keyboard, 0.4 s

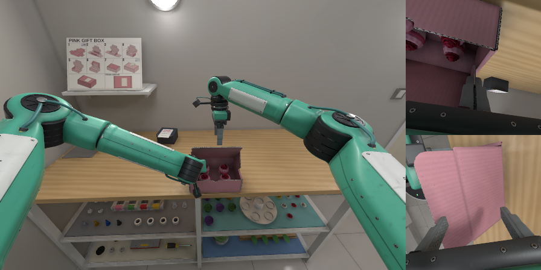R 65 329 549, 1 99 -12, -3 12 99, 91. L -47 457 511, -3 63 78, -100 5 -8, 2. Base. Head 3 30. Camera 583, 0 50 86, 100 0 0

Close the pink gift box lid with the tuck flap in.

R> f5 s1 k1 L> a1 f4 s11 e1 j1 z20
